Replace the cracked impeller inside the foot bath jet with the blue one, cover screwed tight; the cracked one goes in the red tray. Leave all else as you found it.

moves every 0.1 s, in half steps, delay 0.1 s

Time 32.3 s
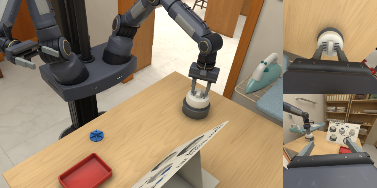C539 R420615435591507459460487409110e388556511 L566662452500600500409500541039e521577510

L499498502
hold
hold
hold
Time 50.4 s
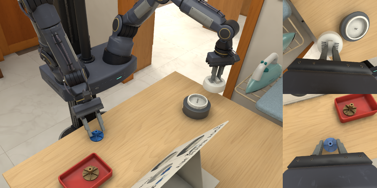C539 R462682410536577447417500444044e418562448 L588658473500600500402500480015e527576518

hold
R497498500500500500460
hold
hold
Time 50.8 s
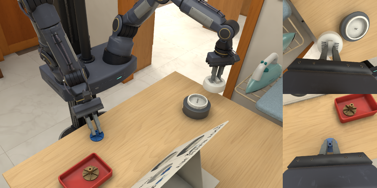C539 R462682410536577447417500444015e418562449 L588658473500600500402500480015e527576518

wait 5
R503476502500494500500
R512452507499488502500
R536438515500480500500
R561432522500474500500
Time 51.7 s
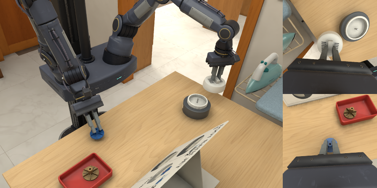C539 R463677411538577448420500440015e414559453 L588658473500600500402500480015e527576518

R578440530500472500500
R590450534498470499500
R593460534498472499500
R596464536500472500500
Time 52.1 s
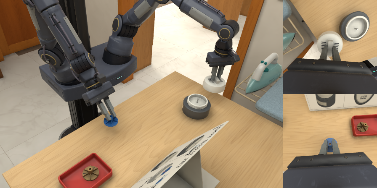C539 R479665416548577457434500425015e413555464 L588658473500600500402500480015e527576518

R596468539500472500500
R596472539500472500500
R596476536501474498500
R596480539501476498500
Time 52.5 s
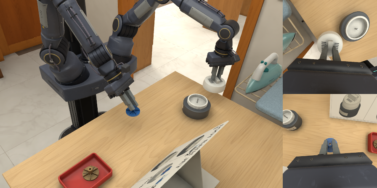C539 R501658424555577468451499413015e424554471 L588658473500600500402500480015e527576518

R593482539498476499500e549514502
R596482539498476499500e550516498
R595486538501476498500e554520502
R598488540501476498500e560524504
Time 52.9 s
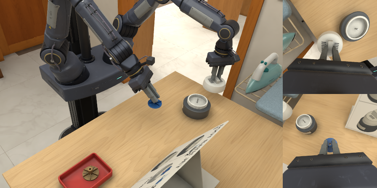C539 R522654432560577479467499405015e436557474 L588658473500600500402500480015e527576518

R595490541501478498500e558526504
R595490541500480500500e560530504
R593494539498480499500e560534504
R595496541500480497500
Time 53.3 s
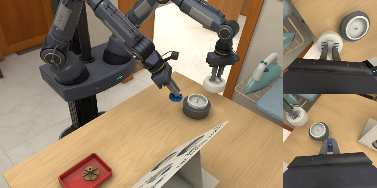C539 R544653441563577490484500401015e449563475 L588658473500600500402500480015e527576518

R589502541501482498500
R581508542501484498500
R557524534500488497500
R531536522
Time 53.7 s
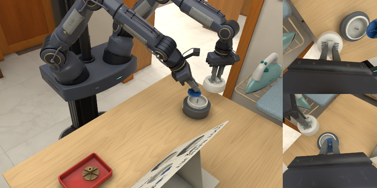C539 R564653450564577499498500400015e462572477 L588658473500600500402500480015e527576518

R511534509
R500526503500500500500
R496512499
R496502499
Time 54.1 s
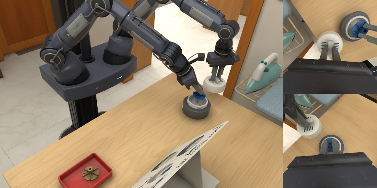C539 R569661452564577500500500400015e467576476 L588658473500600500402500480015e527576518

hold
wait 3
R496498499
hold
hold
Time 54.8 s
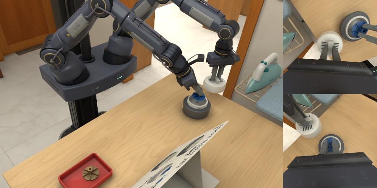C539 R568661452564577500500500400015e467576476 L588658473500600500402500480015e527576518

hold
R497502498
R498508496
R497512498
R497510500
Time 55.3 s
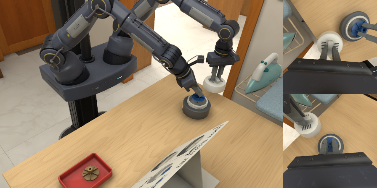C539 R568663452564577500500500400015e467577475 L588658473500600500402500480015e527576518

R497510500
R497514500
R497518500
R497520500
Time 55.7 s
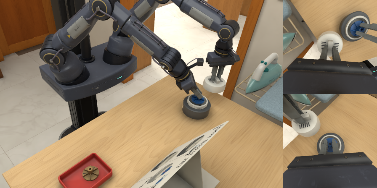C539 R568666452564577500500500400015e468578474 L588658473500600500402500480015e527576518

R497516500
R497510500
R497504500
hold
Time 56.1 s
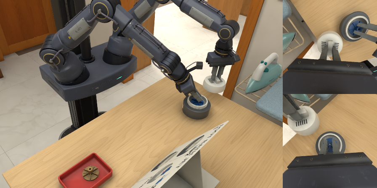C539 R568669452564577500500500400015e469579473 L588658473500600500402500480015e527576518

hold
R497498500500500500529
hold
hold
hold
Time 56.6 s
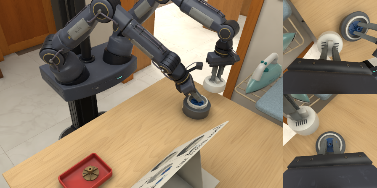C539 R568669452564577500500500400025e469580473 L588658473500600500402500480015e527576518

hold
hold
R497496500
R497480500
R495460496500502500500 L496496499500498500500
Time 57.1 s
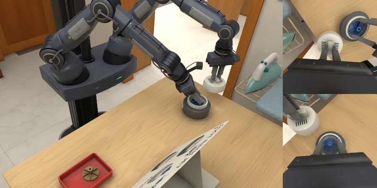C539 R568669452564577500500500400044e469580473 L588658473500600500402500480015e527576518

R488440486500510497500 L489492491500488500500
R479434471500520497500 L479488484500478500500
R462444445500526497500 L473484476500470500500
R446462423499530494500 L466480471500466500500
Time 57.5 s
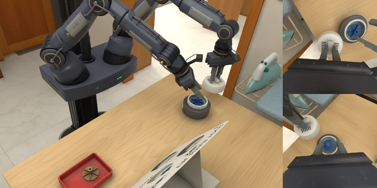C539 R566658448565576495492500400044e465574478 L586657471500600500404500471015e526575517

R437484408499532494500 L461478465500464500500
R437498408498532496500 L457478461500464500500
R442506418498528496500 L453478456500468500500
R447510428498524496500 L451480455500472500500e465502470
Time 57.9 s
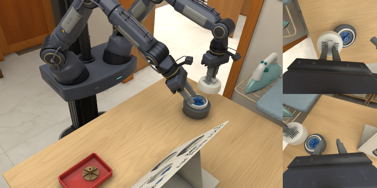C539 R554654430565573479469500405044e459569477 L578653464500600500416500446015e520574513

R450512431498524496500 L450490454500478500500e448512450
R455510440498522496500 L453506459500486500500e442522440
R461510449498518499500 L466518469498492499500e454524452
R474506465498512499500 L483524487
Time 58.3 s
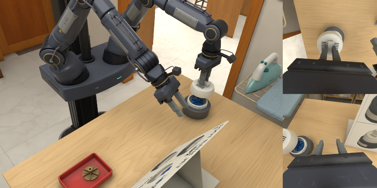C539 R543656415562571467453500412044e456568472 L568651454500600500426500433015e509576504

R485504481498508499500 L496518499
L499506502500500500500
hold
R499498502
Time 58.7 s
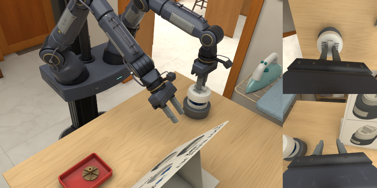C539 R539658409560571463447500415044e455568470 L566655452500600500427500432015e507578501

hold
hold
hold
R500498503
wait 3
L500508503
